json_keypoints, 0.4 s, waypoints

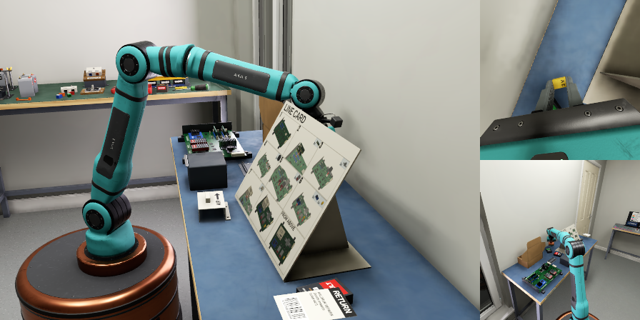R 826 -307 917, 24 -27 -93, -64 -77 6, 24. Base. Camera 663 -1567 1422, -6 94 -35, 100 6 -2
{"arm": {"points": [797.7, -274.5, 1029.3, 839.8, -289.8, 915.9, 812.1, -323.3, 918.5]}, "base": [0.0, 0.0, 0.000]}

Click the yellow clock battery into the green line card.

{"arm": {"points": [642.9, -193.6, 1053.3, 678.3, -219.1, 941.0, 665.9, -234.8, 942.5]}, "base": [0.0, 0.1, 0.000]}
